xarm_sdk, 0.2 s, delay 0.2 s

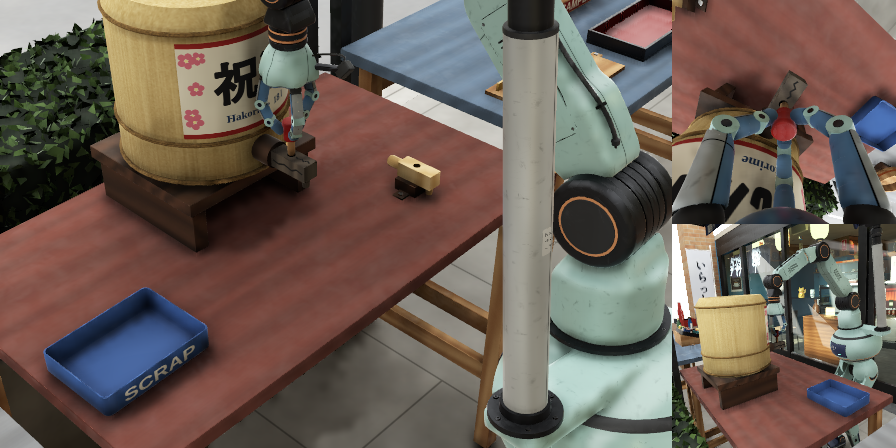R 531 87 233, 0 0 -100, -14 99 0, 17, tips 0 -17 145, 15 8 145, -14 8 146. Base. Camera -586 887 1048, 63 -50 -59, -63 -78 0
arm.set_servo_cartesian([530.9, 86.9, 232.8, 179.8, 0.2, -171.7])
arm.set_gripper_position(104)
arm.move_thumb(0.0, -16.9, 145.3)
arm.move_index(14.7, 8.1, 145.2)
arm.move_middle(-14.0, 8.5, 145.6)
base.move(0.0, 0.0, 0.0)

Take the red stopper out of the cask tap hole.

arm.set_servo_cartesian([479.1, 131.0, 242.4, 179.8, 0.1, -171.7])
arm.set_gripper_position(16)
arm.move_thumb(0.0, 4.2, 133.8)
arm.move_index(-11.4, -6.4, 127.6)
arm.move_middle(11.9, -6.6, 126.7)
base.move(-0.1, -0.2, 0.0)
